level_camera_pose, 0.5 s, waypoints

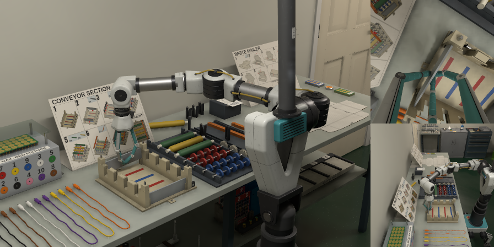R -237 982 1920, -1 100 1, 66 2 -75, 2, tips 0 -10 199, 5 4 198, -4 4 199. Base. Camera 1033, 0 39 92, 100 -1 0
R441745730499600501566502425002t500500500i500500500m500500500 B500500500

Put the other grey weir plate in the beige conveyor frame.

R441746730500600502566501425009t500497500i503502500m497502500
